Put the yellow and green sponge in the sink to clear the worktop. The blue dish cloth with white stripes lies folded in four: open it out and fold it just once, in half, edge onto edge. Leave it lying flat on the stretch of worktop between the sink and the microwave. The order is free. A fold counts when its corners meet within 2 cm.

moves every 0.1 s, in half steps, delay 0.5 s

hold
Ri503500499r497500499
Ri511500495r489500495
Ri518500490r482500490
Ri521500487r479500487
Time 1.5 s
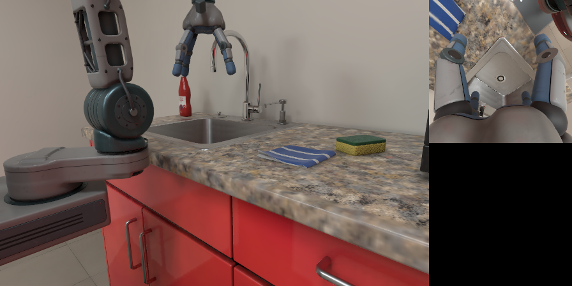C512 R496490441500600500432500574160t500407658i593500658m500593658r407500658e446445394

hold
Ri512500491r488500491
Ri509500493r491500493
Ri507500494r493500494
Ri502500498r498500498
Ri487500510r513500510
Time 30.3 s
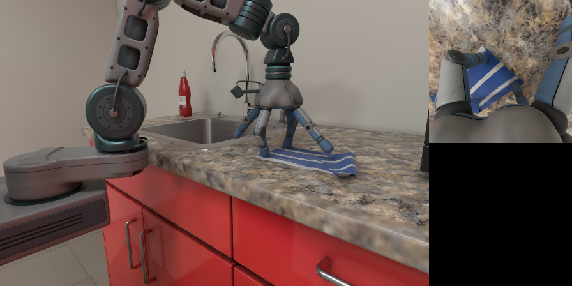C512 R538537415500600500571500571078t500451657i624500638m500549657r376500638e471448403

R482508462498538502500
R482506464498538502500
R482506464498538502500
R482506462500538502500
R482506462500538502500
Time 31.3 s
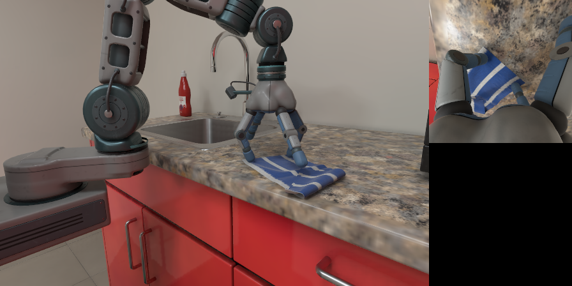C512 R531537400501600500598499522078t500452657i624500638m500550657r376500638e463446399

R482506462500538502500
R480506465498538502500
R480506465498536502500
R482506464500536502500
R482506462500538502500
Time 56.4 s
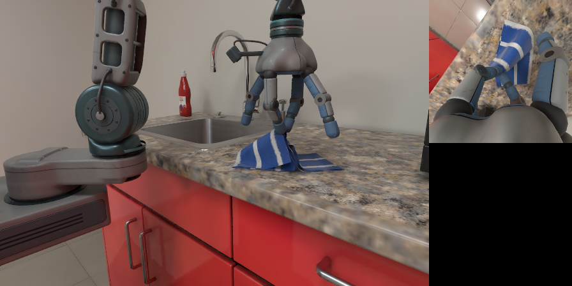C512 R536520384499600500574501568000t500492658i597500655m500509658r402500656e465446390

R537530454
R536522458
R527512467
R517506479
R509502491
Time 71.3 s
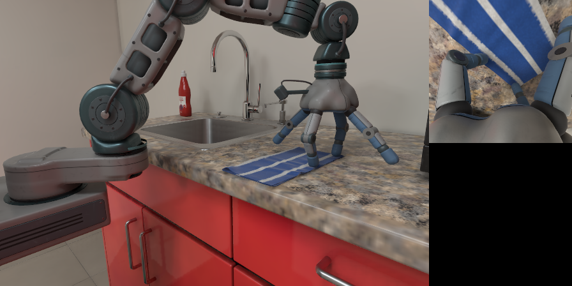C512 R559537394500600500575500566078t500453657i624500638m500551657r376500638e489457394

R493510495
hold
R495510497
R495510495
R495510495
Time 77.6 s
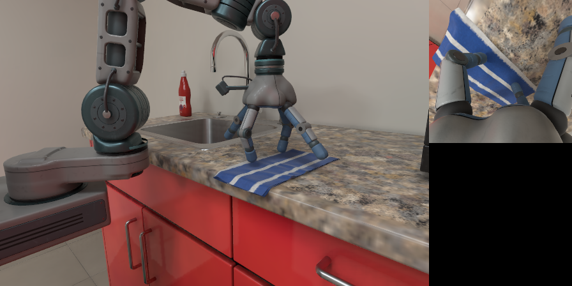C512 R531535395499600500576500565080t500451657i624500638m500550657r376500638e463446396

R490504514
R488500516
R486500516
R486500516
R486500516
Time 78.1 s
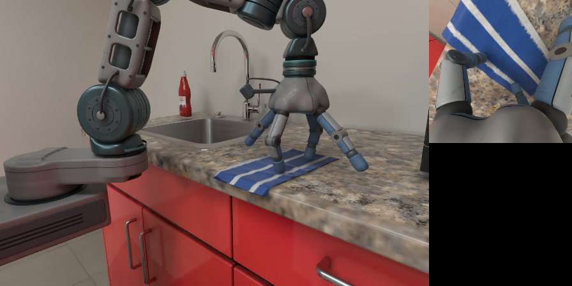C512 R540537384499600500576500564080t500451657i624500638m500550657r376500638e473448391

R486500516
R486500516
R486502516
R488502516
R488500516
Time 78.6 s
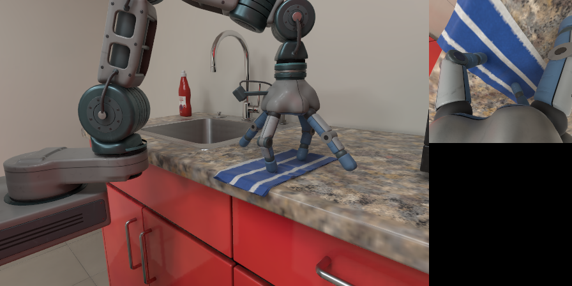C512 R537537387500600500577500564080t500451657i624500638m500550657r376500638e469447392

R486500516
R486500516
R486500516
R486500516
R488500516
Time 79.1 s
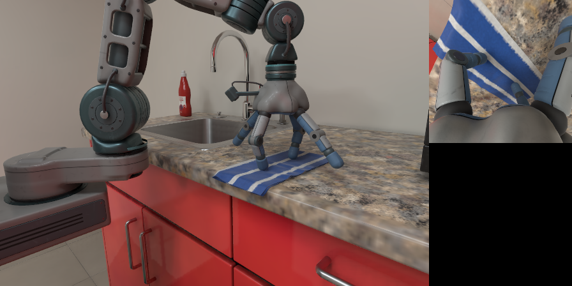C512 R534537392500600500577500564080t500451657i624500638m500550657r376500638e466446395

R486500516
R486502516
R486502516
R488500516
R488500514
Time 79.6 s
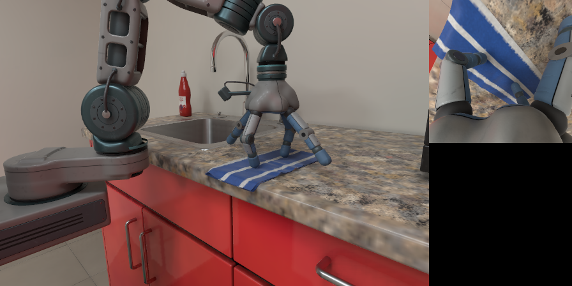C512 R530537396500600500576500564080t500451657i624500638m500550657r376500638e463446396

R490502512
R495502507
hold
hold
R500486500t500506500m500495500
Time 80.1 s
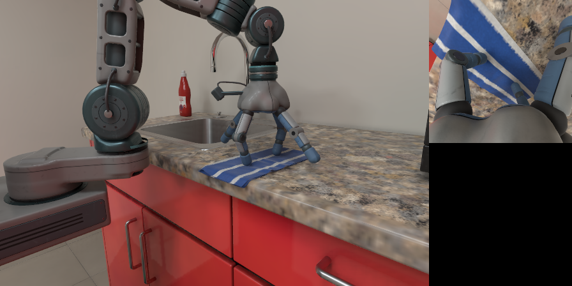C512 R527537400500600500576500564080t500451657i624500638m500550657r376500638e460445398

R504472501t500512500m500488500
R516472501t500512500
R529484504t500512500m500489500
R535494505t500512500m500489500
R537498506t500512500m500489500
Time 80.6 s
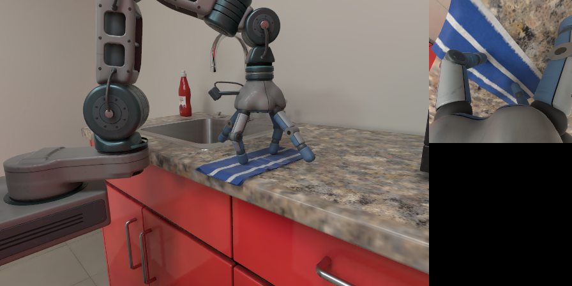C512 R525537402500600500576500564079t500451657i624500638m500549657r376500638e458445399

R539500506t500512500m500489500
R539502506t500512500m500489500
R537502506t500505500m500489500
R537502506m500499500
R537502506500502498500t500507497i498500502m500492496r502500502
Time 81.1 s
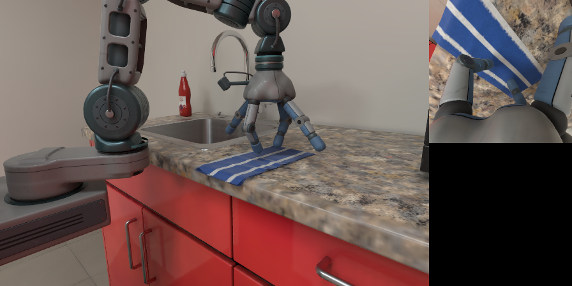C512 R531532403500600500576500564043t500470658i624500638m500533657r376500638e462445399

R539502504t500503500i501500500m500496500r500500501
R539500504t500504498i499500501m500493497r501500501
R537500504t500507496i494500505m500487494r506500505
R535500505t500501500i500500499m500500501r500500499
R531502505t500503499i498500502m500495498r502500502
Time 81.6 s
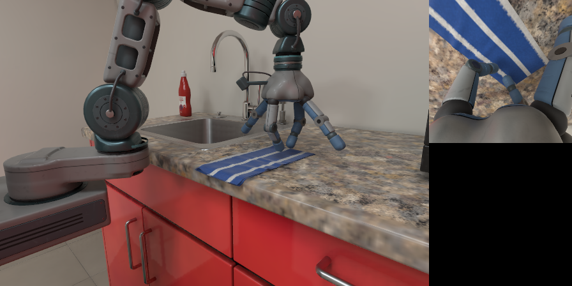C512 R542533405500600500577500564020t500481658i624500638m500520657r376500638e471448400

R523502505t500507497i495500504m500490495r506500504
R514500502t500495502i503500498m500505503r497500498
hold
hold
R500500500t500498501
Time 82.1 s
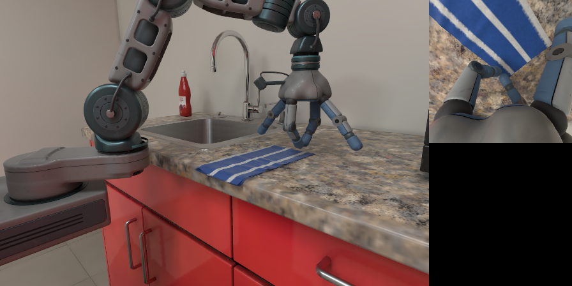C512 R551533406500600500577500564003t500489655i621500640m500511654r379500640e480452401

hold
hold
R500506500
R500512500
R500518500
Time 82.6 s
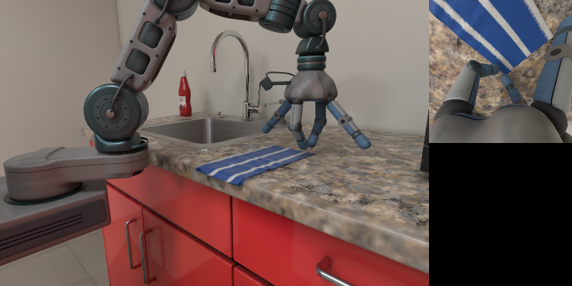C512 R554533406500600500577500564012t500484657i624500638m500515657r376500638e483453401

R498518500
R498514500
R500510500
hold
hold
R500504500t500504501m500496501
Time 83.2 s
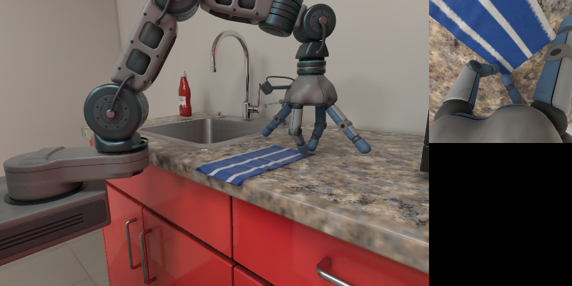C512 R554536406500600500577500564012t500484657i624500638m500516657r376500638e484454401

hold
Rt500504500m500496500
Rt500505500m500495500
Rt500505500m500495500
Rt500505500m500495500
Rt500505500m500495500
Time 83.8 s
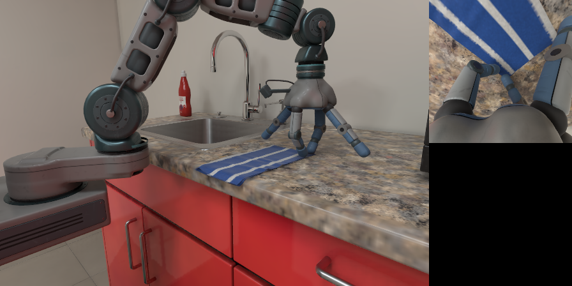C512 R554537407500600500577500564010t500486657i624500638m500515657r376500638e484454401

Rt500506499m500494499
Rt500503498m500496498
Rt500510495i499500501m500486493r502500502
Rt500515491i495500504m500478487r505500505
Rt500519489i493500506m500473483r507500506
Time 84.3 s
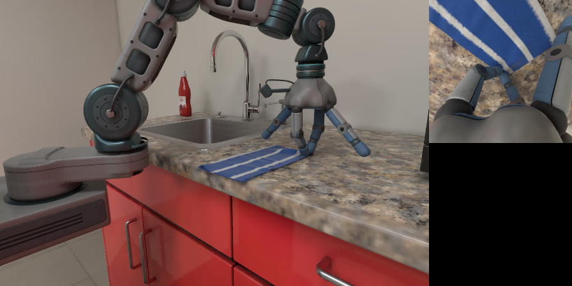C512 R554537407501600500577500564000t500492658i624500638m500509658r376500638e484454401

Ri493500506r507500506
Ri493500505r507500505
Ri493500505r507500505
Ri493500505r507500505
Ri493500505r507500505
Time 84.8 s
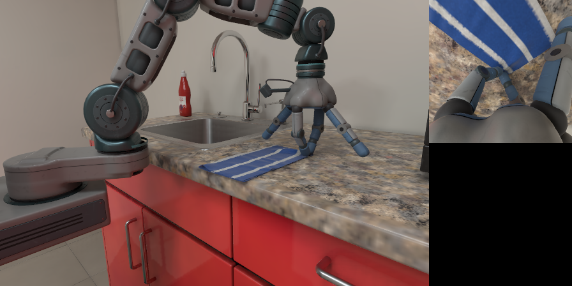C512 R554537407501600500577499564000t500494658i621500641m500508659r379500641e484454401

Ri493500505r507500505
R498498498i494500504
R498492498i497500501r501500501
R500486500i501500499r497500498
R500484500i499500500
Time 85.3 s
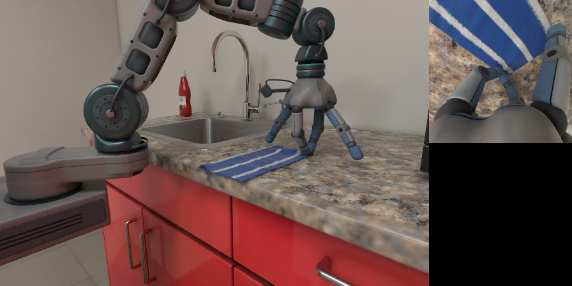C512 R554537407501600500577499564000t500495658i611500649m500508659r389500649e484454401

R500490500i496500502
hold
Ri495500502
Rt500501499i504500498m500496498r495500496
Ri512500493r491500493
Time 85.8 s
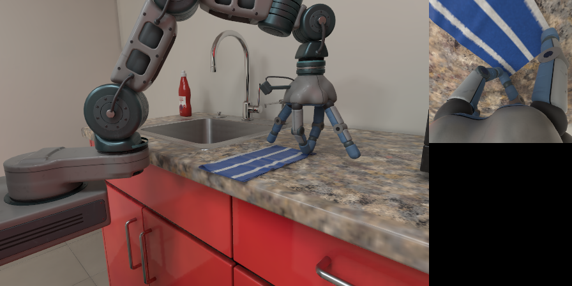C512 R554535406500600500577500564000t500495658i605500652m500508659r393500651e484454401

Ri516500490r490500492
Rt500503498i512500492m500494497
Rt500502498i508500494m500496497r496500496
Ri505500496m500497498r498500498
Rt500503498i504500497m500495497
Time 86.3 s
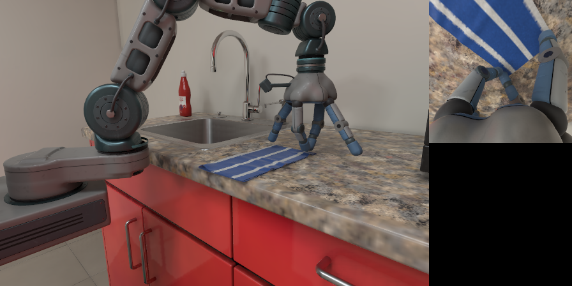C512 R554534406500600500577500564000t500493658i603500653m500508659r389500649e483453401

Rt500504498i500500499m500493497r502500501
Ri498500502r504500503
Rt500502498m500495497r503500503
R502500502t500497499i502500499m500501498r498500499
R505502503t500492500i505500495m500508499r494500495
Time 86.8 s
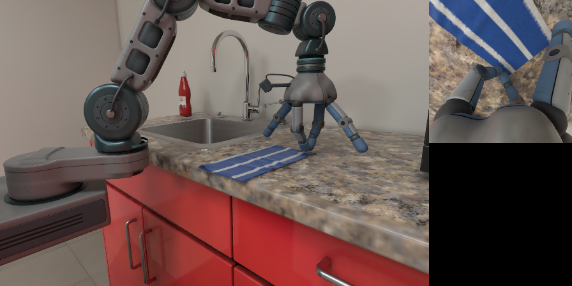C512 R554534406500600500577500564000t500493658i618500643m500508658r380500642e483453401

R507504505t500491500i506500495m500510500r493500494
hold
R504502501m500504500r498500498
Rm500501500
R502500502
Rt500501500
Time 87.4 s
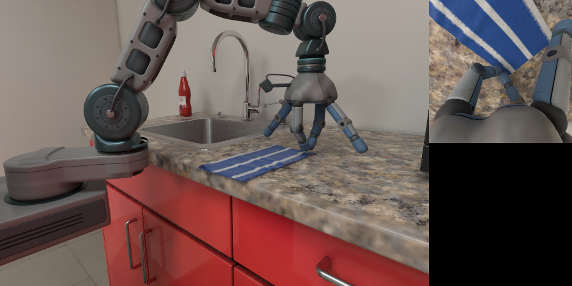C512 R554534407500600500577500564001t500489657i620500642m500510657r381500642e484454401

Rm500499500
hold
R500504500
R500510500
R500514500
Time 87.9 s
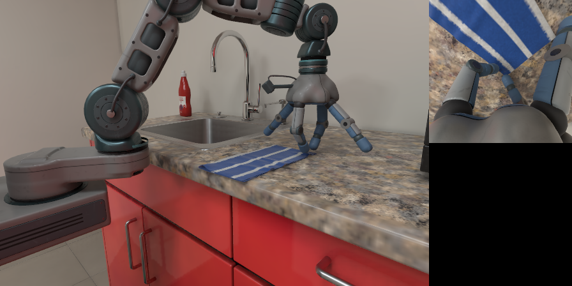C512 R555535407500600500577500564016t500483657i624500639m500517658r376500638e485454402

R500512500
R500508500
hold
hold
Rt500504500m500495500
hold
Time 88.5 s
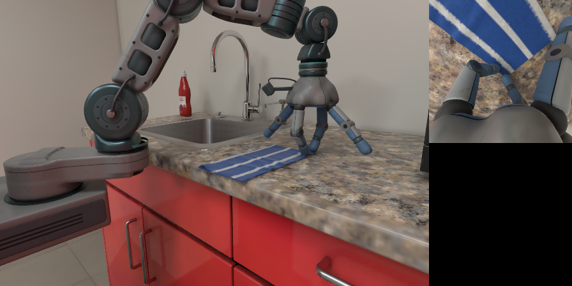C512 R555537407500600500577500564014t500484657i624500639m500516657r376500638e485455402

Rt500504500
Rt500504500m500496500
Rt500504501m500496501
Rt500504500m500496500
Rt500505500m500495500
Rt500506499m500494499
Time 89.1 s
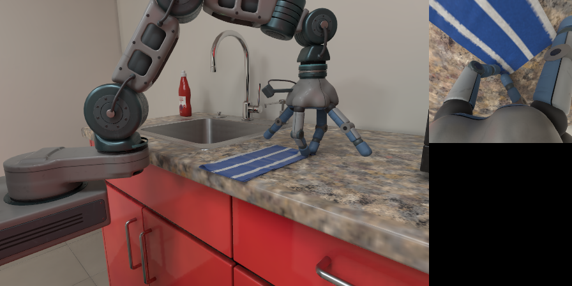C512 R555537407500600500577500564006t500487657i624500639m500512657r376500638e485455402

Rt500504498m500494497
R500508500t500511494i498500502m500484491r504500504
Rt500516490i494500505m500475484r507500506
Rt500518489i493500506m500473483
Ri493500506r507500505
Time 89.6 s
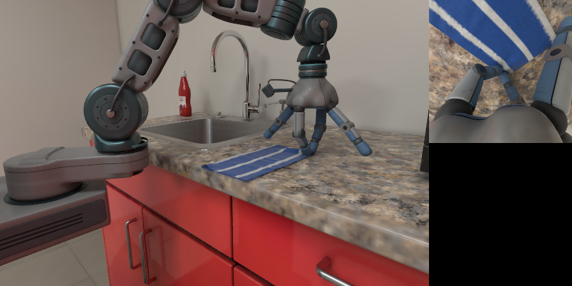C512 R555537407501600500577500564000t500491658i624500639m500509658r376500638e485455402

Ri493500505r507500505
Ri493500505r507500505
Ri493500505r507500505
Ri493500505r507500505
R496500499i493500504r507500504
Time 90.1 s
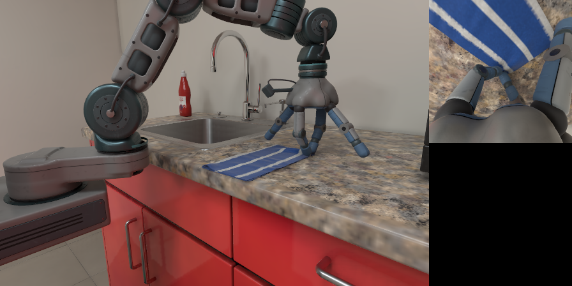C512 R555537408501600500577500564000t500492658i619500643m500509659r382500643e485455402

R494490501i497500502r507500504
R484472504r506500503
R473450508i498500501r506500503
R459442512i499500500
R450444514r504500502
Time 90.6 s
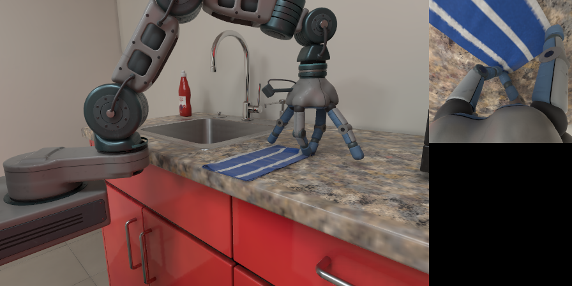C512 R555537408501600500577500564000t500492658i609500650m500509659r392500650e485455402

R452456514500500502500i498500501r502500501
R461468512i496500502
R477482508i495500502
hold
Ri497500501
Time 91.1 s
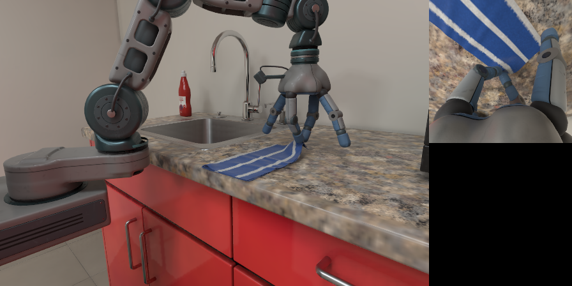C512 R550528409501600500577500564000t500492658i604500653m500508659r401500655e479451402

Ri498500501
hold
hold
R506506497
R516514496
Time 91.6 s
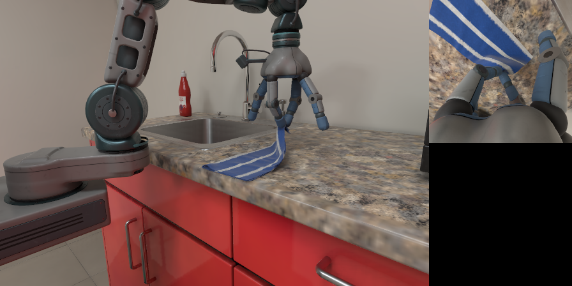C512 R541521411500600500577500564000t500492658i600500655m500508659r402500656e470448403

R527526492
R537536488
R545542487
R545546487
R539544490
R533536493
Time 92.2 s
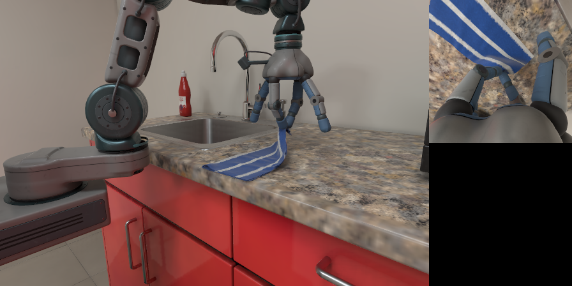C512 R543522411500600500577500564000t500492658i598500656m500508659r402500656e472448403

R524524498
R516514501
R509506503
hold
hold
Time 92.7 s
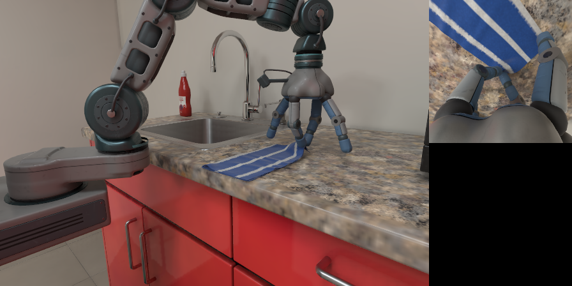C512 R553533408499600500577501564000t500492658i598500656m500508659r402500656e483454402

hold
hold
R500496500t500517490m500474483
R500494500t500511493i507500497m500482488r493500496
R500488500t500500497i517500490m500497495r485500491
R498482500t500492499i520500487m500507498r480500487
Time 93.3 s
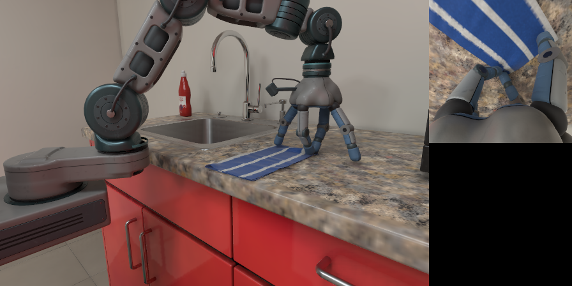C512 R557537408500600500577500564000t500492658i598500656m500508659r402500656e487456402

R496476501t500491500i518500487m500509499
R494472503t500492501i512500490m500509501r489500492
R492472503t500497501i507500494m500504501r493500494
R490472504r494500495
R492478503
R494486503
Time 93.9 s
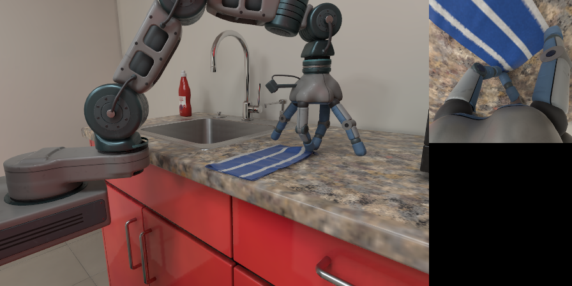C512 R557534408500600500577500564001t500490656i612500648m500509656r389500648e487456402

hold
hold
hold
R488500488500496500500
R473500472502488500500
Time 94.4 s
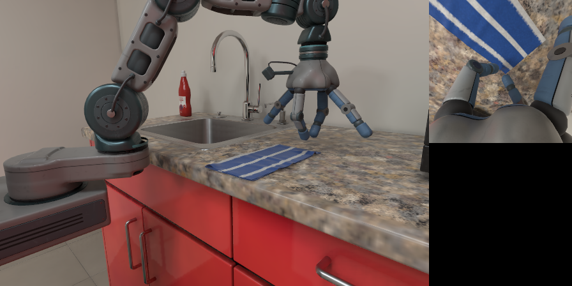C512 R555527409500600500577500564016t500482658i624500638m500517657r376500638e484454402

R454500451502480498500
R437502435502472498500
R428502426502468500500
R425502423502468500500
R425502423502468500500
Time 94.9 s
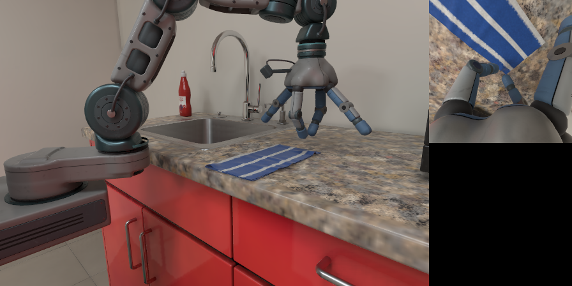C512 R553527407500600500576500566015t500483658i624500638m500517657r376500638e483453402

R425504425502468500500
R432512430500474500500
R440520439500482502500
R457522458500490502500
R474518476
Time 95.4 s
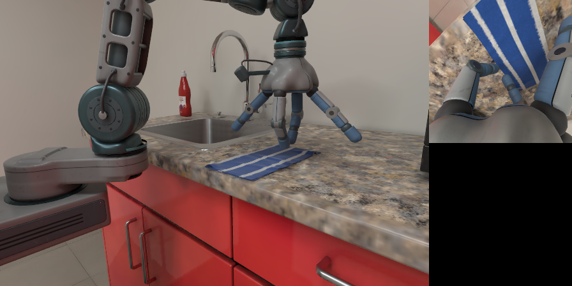C512 R536527389502600502555497583015t500483658i624500638m500517657r376500638e467446393

R488510490
hold
hold
hold
Rm500501500
